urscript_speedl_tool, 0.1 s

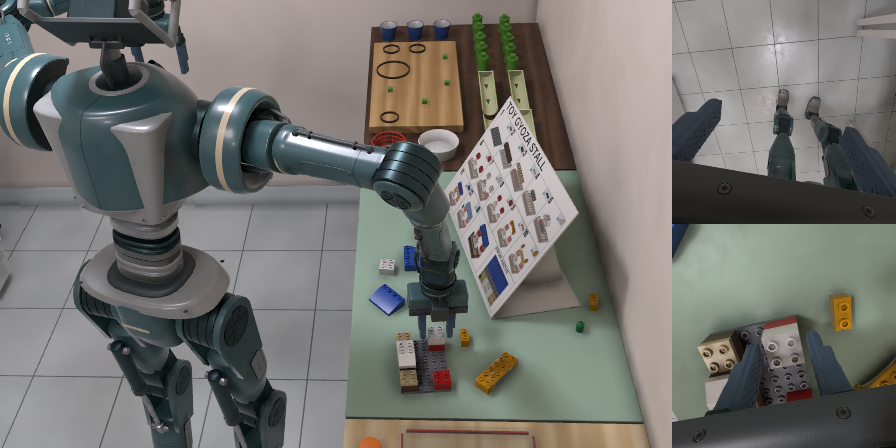R 124 1208 1061, 0 100 1, 100 0 3, 41. L -457 904 1637, 0 100 0, 93 0 -38, 110. Base. Camera 1257, -4 65 76, 100 6 0

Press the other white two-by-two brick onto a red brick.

speedl(in_tool([0.004, -0.005, -0.215, 0.00, 0.00, 0.00]), a=5) # right
rq_move(159) # right
speedl(in_tool([0.000, 0.000, 0.000, 0.00, 0.00, 0.00]), a=5) # left
rq_move(0) # left
set_base([0.000, 0.000, 0.00])
